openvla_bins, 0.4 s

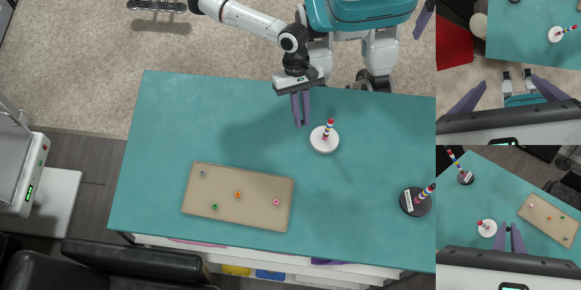R 236 -65 1332, 19 78 60, -96 27 -5, 13. L 597 -308 1264, 6 38 92, -99 15 1, 128. Base. Camera 2194, -6 -38 -92

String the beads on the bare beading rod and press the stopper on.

180 106 126 126 121 111 0 128 128 128 128 128 128 255 128 128 128
